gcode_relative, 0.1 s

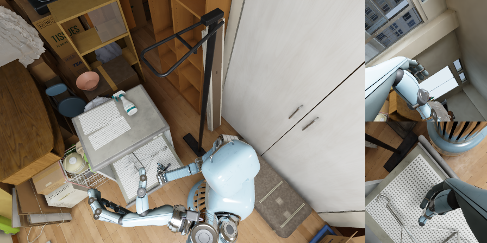R 464 -181 703, 70 -67 -25, -29 6 -96, 24, tips 16 69 126, 25 109 128, 6 109 127, -12 110 122, -27 113 106. L 371 99 1680, 52 -85 9, -86 -52 2, 108, tips 16 -23 126, 25 -155 127, 6 -155 127, -11 -156 122, -28 -156 103. Camera 174 154 2193, 10 -44 -89, -99 -14 -4

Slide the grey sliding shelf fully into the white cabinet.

T1 G91 G1 X-4.6 Y22.0 Z5.0 A0.5 B-1.8 C1.6 S23.4
